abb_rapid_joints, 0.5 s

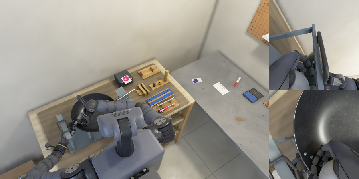R joints 53 13 -65 90 55 -76 135, 511 117 179, -10 86 -51, 39 -43 -81, 0, tips 17 36 106, 19 55 108, 7 44 73, -10 40 64, -21 39 58. L joints 45 48 -96 82 52 50 121, 512 118 176, 2 -92 38, -96 8 25, 0, tips 18 -36 107, 19 -55 108, 6 -43 68, -10 -42 60, -21 -40 54. Torso joints 774. Base. Camera -295 183 1478, 52 -34 -78, -52 -85 2
T_ROB_R: MoveAbsJ [52.5,12.7,-65.2,90.3,54.8,-75.6,134.8], vmax, fine, tool0;
T_ROB_R: g_MoveTo 0.0;
T_ROB_R: Set_thumb [17.4,35.9,105.6];
T_ROB_R: Set_index [19.2,54.6,107.7];
T_ROB_R: Set_middle [6.6,43.9,72.6];
T_ROB_R: Set_ring [-10.0,40.4,64.2];
T_ROB_R: Set_little [-21.2,39.2,57.9];
T_ROB_L: MoveAbsJ [45.2,47.9,-96.1,81.7,52.4,50.1,121.3], vmax, fine, tool0;
T_ROB_L: g_MoveTo 0.0;
T_ROB_L: Set_thumb [18.2,-36.5,106.5];
T_ROB_L: Set_index [18.7,-55.0,107.7];
T_ROB_L: Set_middle [6.4,-43.4,67.7];
T_ROB_L: Set_ring [-9.7,-41.7,59.8];
T_ROB_L: Set_little [-21.5,-40.0,54.3];
Set_torso [774.3];
Set_base [0.0,0.0,0.0];

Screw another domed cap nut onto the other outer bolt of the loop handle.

T_ROB_R: MoveAbsJ [56.9,0.2,-54.9,62.5,77.3,-97.5,155.1], vmax, fine, tool0;
T_ROB_R: Set_thumb [17.4,38.9,104.6];
T_ROB_R: Set_index [19.9,50.7,105.7];
T_ROB_R: Set_middle [6.6,43.9,66.8];
T_ROB_R: Set_ring [-9.8,41.1,59.4];
T_ROB_R: Set_little [-21.0,40.2,54.1];
T_ROB_L: MoveAbsJ [45.2,47.9,-96.0,81.8,52.4,50.0,121.3], vmax, fine, tool0;
T_ROB_L: g_MoveTo 0.1;
T_ROB_L: Set_thumb [18.3,-39.3,105.5];
T_ROB_L: Set_index [19.1,-52.0,106.5];
T_ROB_L: Set_middle [6.3,-43.5,68.0];
T_ROB_L: Set_ring [-9.7,-41.7,59.9];
T_ROB_L: Set_little [-21.2,-40.0,54.4];
